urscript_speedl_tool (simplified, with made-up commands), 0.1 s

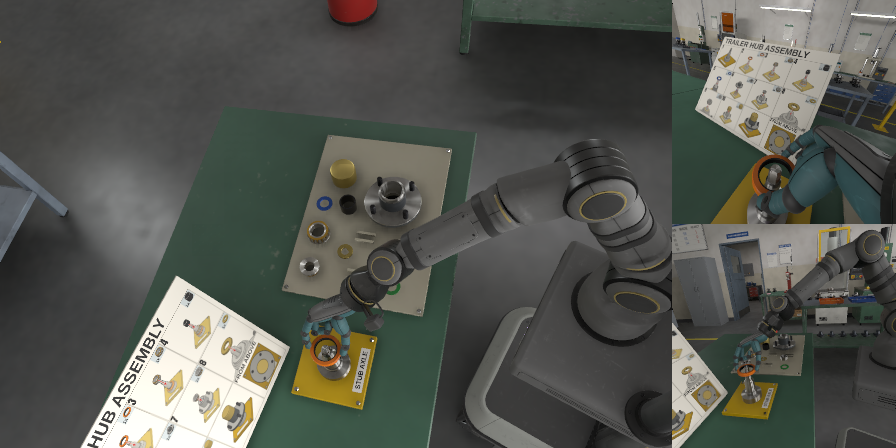R -152 942 257, -12 82 -56, -97 1 23, 34, tips 12 7 105, 12 71 106, 5 37 54. Base. Camera 1059, -12 88 47, 99 14 0

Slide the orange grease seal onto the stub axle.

speedl(in_tool([-0.066, 0.002, 0.089, 0.00, 0.00, 0.00]), a=5)
rq_move(193)
set_thumb([0.000, 0.000, 0.000])
set_index([0.000, 0.000, 0.000])
set_middle([0.000, 0.000, 0.000])
set_base([0.000, 0.000, 0.00])
